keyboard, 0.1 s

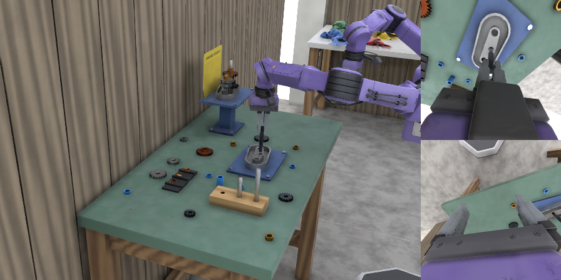R 521 570 1689, 0 100 0, -52 0 -85, 94. L 196 667 1559, 0 100 0, 100 0 -3, 11. Base. Camera 807, 1 42 91, 100 -2 0

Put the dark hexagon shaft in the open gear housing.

L> f5 x4
